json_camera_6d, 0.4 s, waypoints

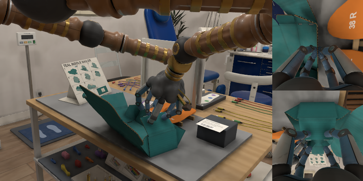R 65 77 919, -30 70 65, -92 -40 1, 70, tips 0 -44 179, 44 1 178, 0 45 179, -44 0 179. L 72 116 1093, -47 88 -4, 10 10 99, 3, tips 0 11 177, 10 -1 177, 0 -11 177, -11 1 177. Base. Camera 1308, 3 -96 -29
{"right": {"position": [0.065, 0.077, 0.919], "rotation": [-0.261, 0.591, -0.764, -0.918, -0.397, 0.006], "gripper": 0.070, "thumb": [0.000, -0.044, 0.179], "index": [0.044, 0.001, 0.178], "middle": [0.000, 0.045, 0.179], "ring": [-0.044, 0.000, 0.179]}, "left": {"position": [0.072, 0.116, 1.093], "rotation": [-0.875, -0.464, 0.136, 0.102, 0.099, 0.990], "gripper": 0.003, "thumb": [0.000, 0.011, 0.177], "index": [0.010, -0.001, 0.177], "middle": [0.000, -0.011, 0.177], "ring": [-0.011, 0.001, 0.177]}, "base": [0.000, 0.000, 0.000]}

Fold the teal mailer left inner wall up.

{"right": {"position": [0.092, 0.071, 0.875], "rotation": [-0.262, 0.592, -0.762, -0.917, -0.398, 0.006], "gripper": 0.071, "thumb": [0.000, -0.045, 0.179], "index": [0.044, 0.001, 0.179], "middle": [0.000, 0.046, 0.179], "ring": [-0.045, 0.000, 0.179]}, "left": {"position": [0.069, 0.120, 1.094], "rotation": [-0.875, -0.465, 0.137, 0.102, 0.099, 0.990], "gripper": 0.000, "thumb": [0.000, -0.010, 0.163], "index": [-0.021, 0.005, 0.155], "middle": [0.000, 0.020, 0.153], "ring": [0.019, -0.003, 0.154]}, "base": [0.000, 0.000, 0.000]}
